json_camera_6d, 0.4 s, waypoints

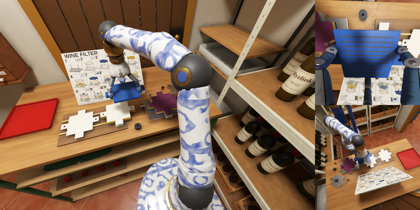R -163 -83 630, -1 65 76, -98 -15 12, 122, tips 0 -79 146, 65 39 147, -45 27 147. Base. Camera 593, 0 -67 -74
{"arm": {"position": [-0.163, -0.083, 0.630], "rotation": [-0.193, 0.745, -0.638, -0.981, -0.150, 0.121], "gripper": 0.122, "thumb": [0.000, -0.079, 0.146], "index": [0.065, 0.039, 0.147], "middle": [-0.045, 0.027, 0.147]}, "base": [0.000, 0.000, 0.000]}

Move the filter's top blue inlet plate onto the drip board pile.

{"arm": {"position": [-0.223, -0.029, 0.675], "rotation": [-0.196, 0.744, -0.638, -0.980, -0.163, 0.111], "gripper": 0.108, "thumb": [0.000, -0.059, 0.150], "index": [0.042, 0.021, 0.150], "middle": [-0.027, 0.017, 0.145]}, "base": [0.000, 0.000, 0.000]}
